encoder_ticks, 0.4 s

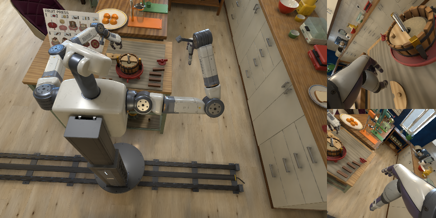R joints -43 87 92 113 94 -101 21, 375 -459 1286, 0 0 -100, 100 0 0, 96, tips 15 -12 123, 21 106 124, 4 106 125, -13 107 122, -28 104 102. L joints 80 14 -79 48 101 -58 -58, 718 25 992, 19 2 -98, -17 99 -1, 15, tips 15 -26 124, 15 -68 126, 7 -44 74, -10 -40 66, -21 -39 60. Torso joints 747. Base. Camera -428 -269 2023, 51 -6 -86, 2 -100 8
1563,3035,3094,3338,3122,893,2282,96,15,-12,123,21,106,124,4,106,125,-13,107,122,-28,104,102,2957,2204,1147,2593,3197,1391,1393,15,15,-26,124,15,-68,126,7,-44,74,-10,-40,66,-21,-39,60,747,0,0,2048

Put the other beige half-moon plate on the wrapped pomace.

1563,3034,3094,3338,3122,893,2280,96,15,-12,123,21,106,124,4,106,125,-13,107,122,-28,104,102,2872,2216,1211,2503,3220,1404,1077,15,15,-26,124,15,-68,126,7,-44,74,-10,-40,66,-21,-39,59,747,0,0,2048
